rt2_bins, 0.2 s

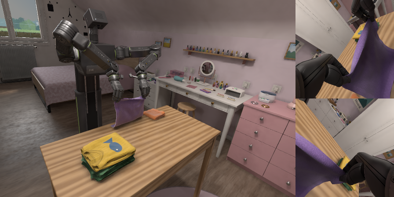R 502 -64 1012, 7 -18 -98, 100 0 7, 0, tips 10 29 105, 14 42 105, 3 42 108, -11 39 102, -24 40 92. L 488 143 993, 8 2 -100, -91 40 -7, 2, tips 12 -29 105, 14 -44 106, 4 -44 106, -11 -39 102, -23 -40 92. Base. Camera 1243 -529 1387, -67 64 -37, 66 74 8

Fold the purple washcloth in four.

0 142 128 118 129 129 128 253 128 128 128 128 128 128 128 128 128 128 128 128 128 128 128 142 127 117 126 129 133 255 128 128 128 128 128 128 128 128 128 128 128 128 128 128 128 128 128 128
